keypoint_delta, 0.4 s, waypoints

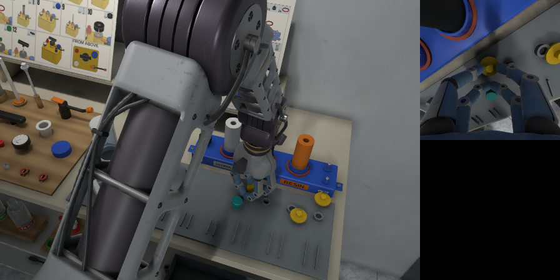R 110 714 531, 0 100 0, 66 0 -75, 20, tips 19 -17 147, 18 19 147, -18 6 145, -18 -5 146. Camera 748, 1 72 70, 100 -2 0

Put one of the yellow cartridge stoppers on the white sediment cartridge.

R495450512508499487491499511t500518492i500472487m500479487r500522487
